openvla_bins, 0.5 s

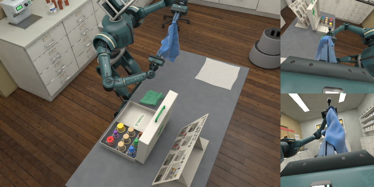R 155 -324 1704, 40 -91 11, 86 34 -38, 2. L 237 -498 1647, -39 92 -10, -86 -32 39, 2. Base. Camera 1343, -8 -67 -74

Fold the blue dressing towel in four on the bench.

128 155 90 72 116 148 10 157 151 149 154 143 108 5 128 128 128
